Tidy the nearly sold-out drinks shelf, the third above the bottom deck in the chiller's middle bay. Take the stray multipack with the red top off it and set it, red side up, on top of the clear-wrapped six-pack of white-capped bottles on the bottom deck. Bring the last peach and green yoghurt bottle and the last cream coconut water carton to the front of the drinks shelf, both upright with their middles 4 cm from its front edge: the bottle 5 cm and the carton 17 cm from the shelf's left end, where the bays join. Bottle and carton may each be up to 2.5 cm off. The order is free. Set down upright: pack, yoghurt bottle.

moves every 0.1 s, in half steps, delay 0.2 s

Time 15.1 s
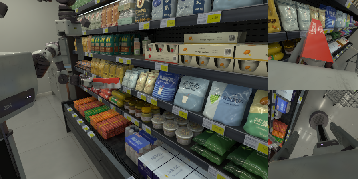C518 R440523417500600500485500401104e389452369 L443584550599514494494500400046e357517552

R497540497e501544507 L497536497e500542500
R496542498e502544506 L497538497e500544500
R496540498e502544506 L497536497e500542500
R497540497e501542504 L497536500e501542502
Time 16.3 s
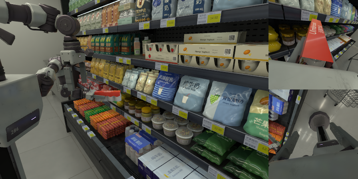C518 R440548417500600500485500401104e389476369 L443609550599514494494500400046e357541552

R495520497e497530508 L496516498e496522498
R497510497e500516506 L497506497e500514500
Re502506506
hold
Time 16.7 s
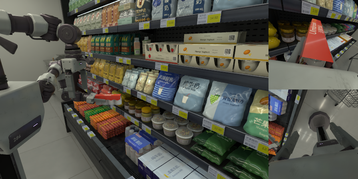C518 R439554417499600500485500401104e388484370 L443616550599514494494500400046e356548551

L499496498
hold
hold
hold
R497504497 L497500497
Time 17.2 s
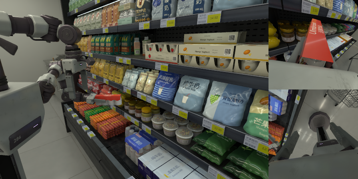C518 R440555417499600500485500401104e388485370 L443616550599514494494500400046e356549551

R497510497e501512504 L497506497e501512502
R496518498e500522506 L499514498e500520500
R496528498e500532506 L499522498e500528500
R496534498e501538504 L497530500e500536500
R497542497e503544503 L496540498e501546502
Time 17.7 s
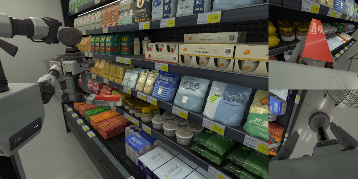C518 R440557417499600500485500401104e388487370 L443618550599514494494500400046e356551551

R497550497e504546502 L497548497e504552502
R497554497e507546499 L499550498e507556505
R497548497e506544500 L499544498e504550502
R497542497e503542503 L499538498e503542500
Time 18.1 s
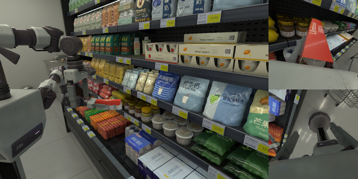C518 R439568417500600500484500401104e389497369 L443629550599514494494500400046e357563552

R496540498e501544504 L497538497e503542500
R496538498e500544506 L497534497e500540500
R496540498e500544506 L497538497e500542500
R497542497e501544504 L499540498e500544500
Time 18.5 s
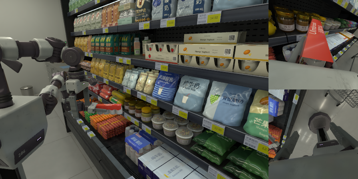C518 R439576417500600500485500401104e389504369 L443637550599514494494500400046e357569552

R497542497e501544504 L497538500e500544500
R499542498e501544504 L499538498e500544500
R497540497e500544506 L499536498e500542500
R496542498e501544504 L499538498e503544500
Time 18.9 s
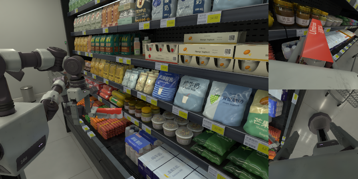C518 R439586417499600500485500401104e389515369 L443647550599514494494500400046e357581552

R496542498e501544504 L496538498e501544502
R497540497e500542506 L497536497e500542500
R499540498e501542504 L499536498e500542500
R497540497e501542504 L499536498e501542502
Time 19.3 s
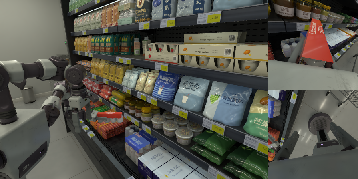C518 R439595417499600500485500401104e389524369 L443656550599514494494500400046e357590552

R497542497e503544503 L499538498e503544500
R497542497e501544504 L499538498e501544502
R497538500e500544506 L499536498e500542500
R497538500e500544506 L499536498e500542500
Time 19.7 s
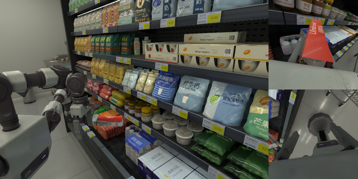C518 R439603417500600500485500401104e389531369 L443664550599514494494500400046e357596552

R496542498e501544504 L497538497e500544500
R497544497e501544504 L499540498e500544500
R499540498e500542506 L499536498e500542500
R499538498e500542506 L499534498e500540500
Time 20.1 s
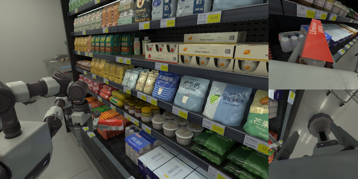C518 R439612417500600500485500401104e389540369 L443673550599514494494500400046e357605552

R497540497e501544504 L497536500e500542500
R497538497e500544506 L499534498e500540500
R497532497e497542508 L499528498e496536498
R497522497e495534510 L499520498e496526498
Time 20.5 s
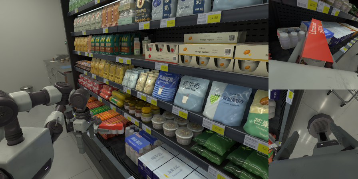C518 R439622417500600500485500401104e389551369 L443683550599514494494500400046e357616551

R496514498e498520507 L497510500e499518498
hold
hold
R499500498
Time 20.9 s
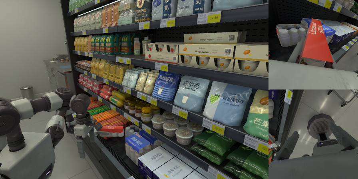C518 R439626417499600500485500401104e388556370 L443687550599514494494500400046e356620551

hold
hold
hold
L518498505500490497500
L537502512500478497500
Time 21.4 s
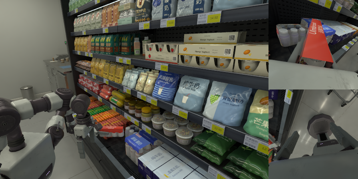C518 R439626417499600500485500401104e388556370 L443687550599514494494500400046e356620551

L550504515500470500500
L554504519500466500500
L560504522500464497500
L562506525500466497500
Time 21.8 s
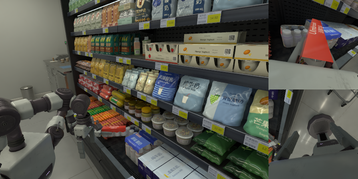C518 R439626417499600500485500401104e388556370 L451689553598514511511500401046e360624552

L566504533500466497500
L567502540502468499500
L567500545502470499500
L564498548500474497500
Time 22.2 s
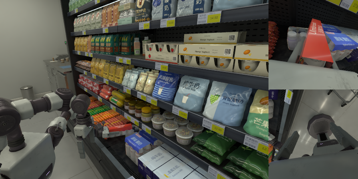C518 R439626417500600500485500401104e388556370 L465691560592514536536500407046e371633554

L561496551500478497500
L559496552500482497500
L556494552502482499500
L551496549502484499500
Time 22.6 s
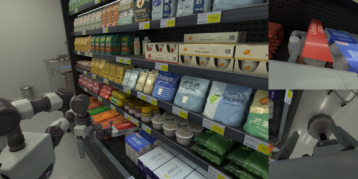C518 R439626417500600500485500401104e388556370 L478692570585514551552500415046e379638554

L539498538502488499500
L524502524502492499500
L511504512
L503508503
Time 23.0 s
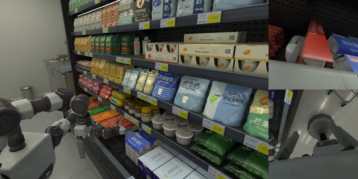C518 R439626417500600500485500401104e388556370 L487693578580514559559500420046e384640553

L499506498
L499500498
hold
hold
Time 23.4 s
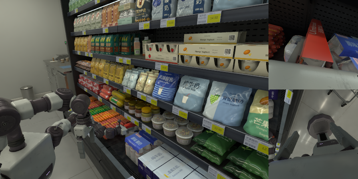C518 R439626417499600500485500401104e388556370 L489695580579514560561500421046e387642553

hold
hold
L500494503
hold
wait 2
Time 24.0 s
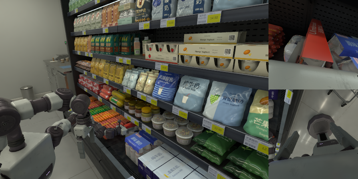C518 R439626417499600500485500401104e388556370 L489695580579513560561500421046e387642552

L499496498500500500526
hold
hold
hold
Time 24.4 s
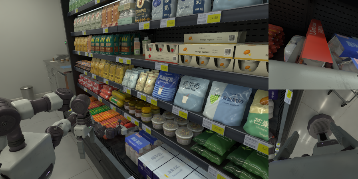C518 R439626417500600500485500401104e388556370 L489695581579514560561500421053e387642553

hold
hold
L491498492
L472498477
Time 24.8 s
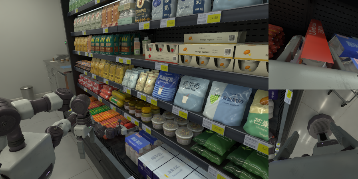C518 R439626417499600500485500401104e388556370 L489695581579514560561500421072e387642553

L451496463
L438496451
L431494446
L429488443500502500500
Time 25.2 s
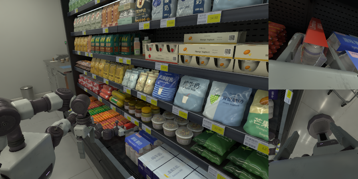C518 R439626417499600500485500401104e388556370 L481695574579514560561500421072e384641553

L438472451500508500500
L456446462502516499500e442466506
L473430473502520499500
L488438481502520499500
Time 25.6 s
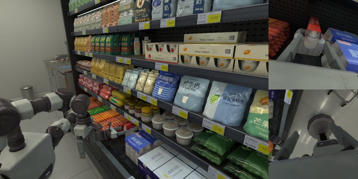C518 R439626417499600500485500401104e388556370 L469691564581515557558500418072e382640553

L496456490502516499500
L500478497
hold
L499496498
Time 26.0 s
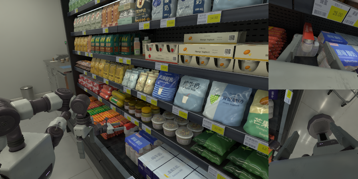C518 R439626417499600500485500401104e388556370 L467680562587514547547501412072e366629554

hold
hold
R497496497 L499494498
R499490498e500492503 L499490498e498492501
R499484498e503484503 L499482498e500484500
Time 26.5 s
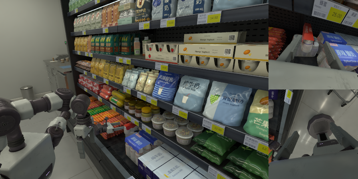C518 R439626417499600500485500401104e388556370 L467680561587514547547500412072e366629554

R497478500e503478503 L499476498e501478502
R497472497e503474503 L499470498e503472500
R499464498e503466503 L499464498e500464500
R499458498e503460503 L499458498e500460500
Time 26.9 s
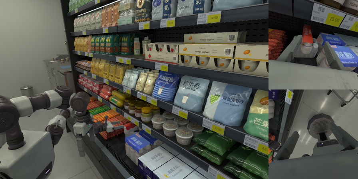C518 R439623417499600500485500401104e388553370 L467676562587514547547500412072e366626554

R497452500e500456506 L499452498e499454498
R497448497e495456507 L499446498e496450498
R497446497e495456507 L499444498e493450498
R496450498e498458507 L497450497e496454498
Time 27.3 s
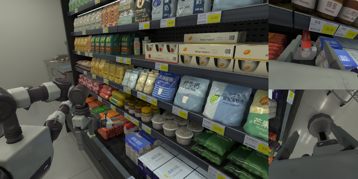C518 R439613417500600500485500401104e388545370 L467667562587514547547500412072e366618553

R497456500e501460504 L499456498e500458500
R500458500e501460504 L499458498e500458500
R499458498e501458504 L499456498e500458500
R497458497e501458504 L497454497e500456500
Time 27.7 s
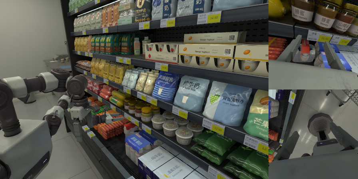C518 R439603417500600500485500401104e387536371 L467657562587514547547500412072e365608553

R496458498e503460503 L499456498e503458500
R499458498e503460503 L499456498e500458500
R499458498e503460503 L499458498e500458500
R499458498e503460503 L497458500e501458502
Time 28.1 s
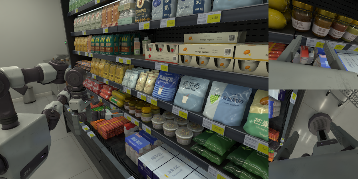C518 R439594417500600500485500401104e387527371 L467648561587514547547500412072e365599553

R496456498e501458504 L499454498e500456500
R496456498e501458504 L499454498e500456500
R497458497e501458504 L497456497e500458500
R499458498e503458503 L497458497e503458500
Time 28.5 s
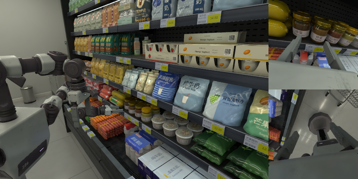C518 R439585417499600500485500401104e387518371 L467639562587514547547500412072e365590553

R499454498e501458504 L499454498e500456500
R497456500e501458504 L497454500e500456500
R496458498e503458503 L497454500e500456500
R497454497e501458504 L497454497e500456500
